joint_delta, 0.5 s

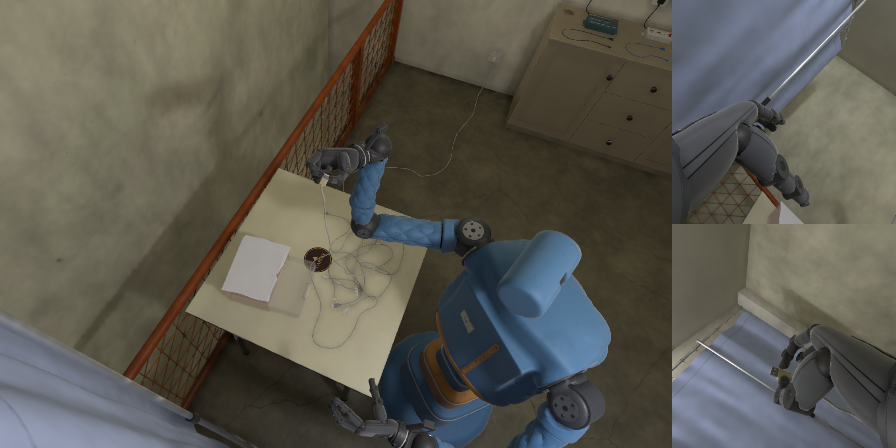R joints 84 30 16 104 51 -91 90, 479 -375 1603, 55 82 18, 82 -57 8, 3, tips 17 31 108, 25 57 109, 6 45 63, -14 43 56. L joints 31 20 -26 113 52 -26 66, 541 24 1218, 14 -99 5, -95 -15 -27, 96, tips 17 13 122, 29 -106 123, 6 -107 125, -18 -107 121. Torso joints 425. Camera 690 181 2377, -21 -48 -85, -93 37 3

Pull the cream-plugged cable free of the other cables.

R513499492499490500510497t502510495i499491495m500500501r500500500
